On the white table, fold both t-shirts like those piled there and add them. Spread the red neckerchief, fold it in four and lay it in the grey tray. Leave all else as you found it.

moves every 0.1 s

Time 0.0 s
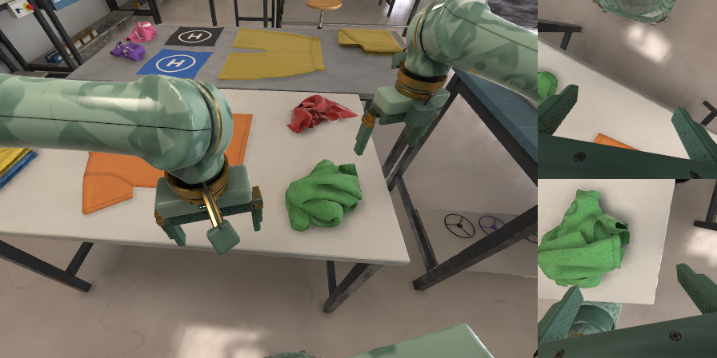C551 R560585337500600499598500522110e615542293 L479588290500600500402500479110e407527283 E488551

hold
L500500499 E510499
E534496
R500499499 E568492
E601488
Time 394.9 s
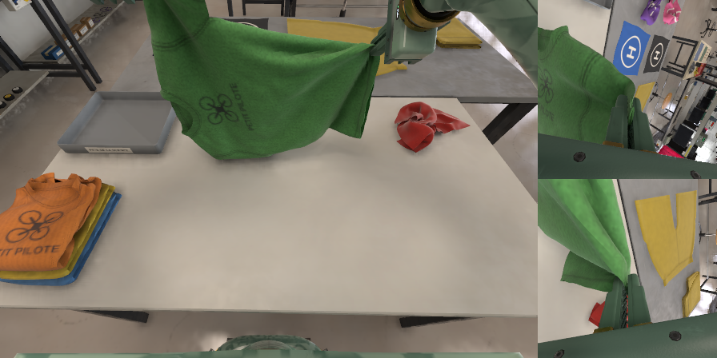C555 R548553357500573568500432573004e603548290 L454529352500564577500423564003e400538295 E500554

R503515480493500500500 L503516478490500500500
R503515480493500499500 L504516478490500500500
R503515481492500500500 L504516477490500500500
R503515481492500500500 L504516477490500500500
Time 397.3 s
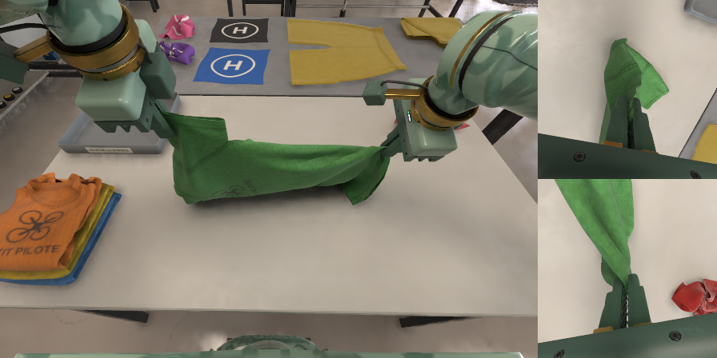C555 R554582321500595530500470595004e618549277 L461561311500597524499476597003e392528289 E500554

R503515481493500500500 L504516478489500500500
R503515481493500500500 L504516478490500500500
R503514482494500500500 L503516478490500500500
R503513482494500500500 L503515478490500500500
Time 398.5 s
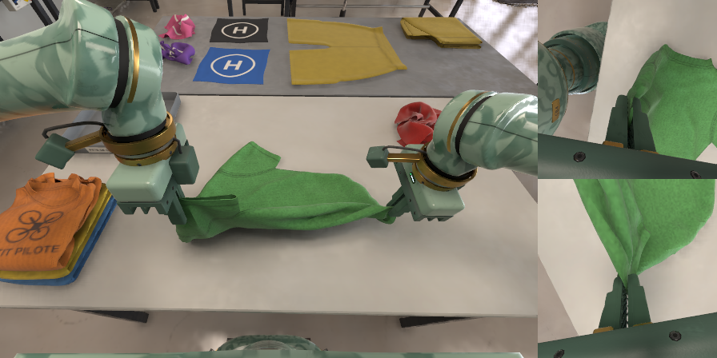C555 R558599299500600506500494600004e624553268 L465580286500599485500515599003e394540291 E500554

R503512484494500500500 L503513482493500500500
R503512484495500500500 L503513482493500500500
R503512484495500499500 L503513482492500500500
R503512484495500499500 L503512482492500500500
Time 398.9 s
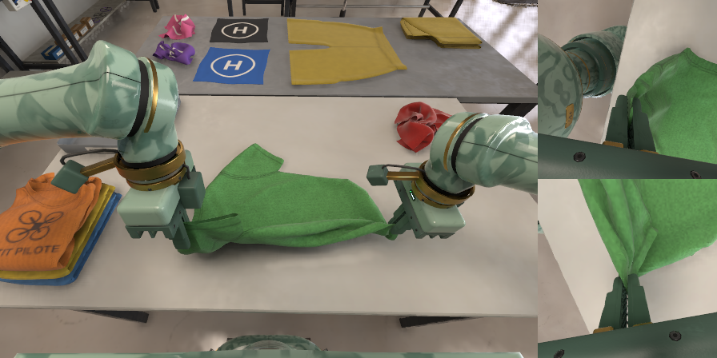C555 R559605292500600497500503600004e625556265 L467586278500596473500527596003e395545291 E500554

R502511485495500500500 L503512483493500500500
R502511485495500501500 L502512483493500500500
R503510485495500500500 L502512484493500500500
R503510485495500500500 L503511485494500500500
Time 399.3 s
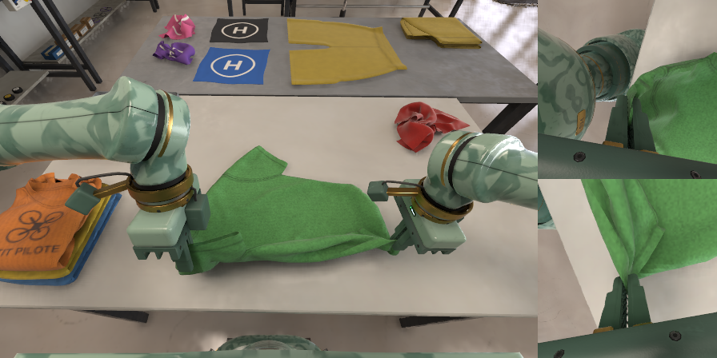C555 R560610286500600491500509600004e626557262 L468591271500593464500536593003e396550291 E500554

R502510486495500500500 L503511485494500500500e503517498
R502510486495500500500 L502511484494500500500
R502509487495500500500 L502510485494500500500
R502509487496500500500 L502510486494500500500
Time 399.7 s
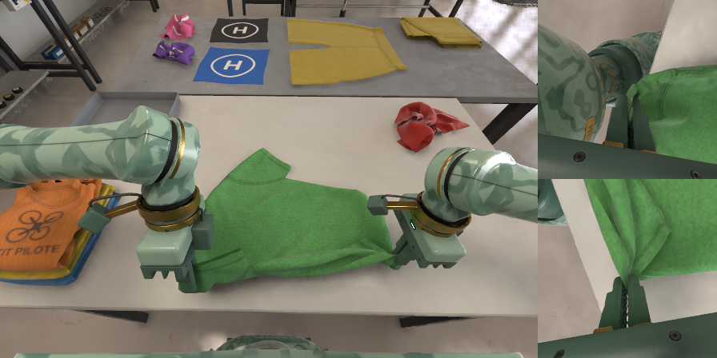C555 R561614280500599483500517599004e627558260 L469596265500590456500544590003e398556290 E500554

R503509487496500500500 L502510486494500499500
R502508488496500500500 L502509487495500499500
R501505493 L501505492497500500500
hold
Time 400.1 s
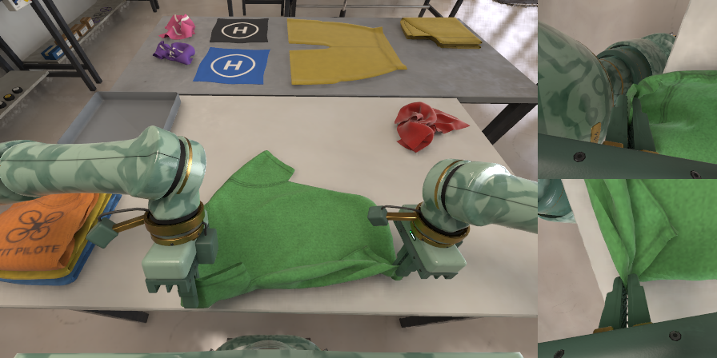C555 R562617276500598479500521598004e627559258 L470599260500587450500550587003e398561289 E500554

hold
hold
R500499499 L500500499
hold
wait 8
